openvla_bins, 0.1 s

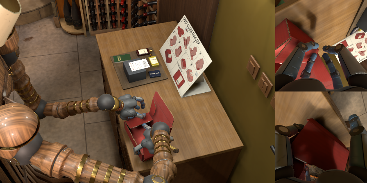R 71 283 1687, -10 40 91, -95 23 -20, 138, tips 0 -83 178, 121 0 175, 9 75 179, -120 0 176. L 12 100 1780, 56 17 81, -61 -57 55, 32, tips 0 21 179, 30 5 182, 6 -30 184, -20 0 179. Base. Camera 2329, 0 -64 -77

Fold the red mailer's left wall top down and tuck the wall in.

128 128 128 128 128 128 160 128 128 128 128 128 128 128 128 128 128 128 128 128 128 128 128 128 128 53 128 128 128 127 127 128 128 129 128 128 128 128 128 128 128
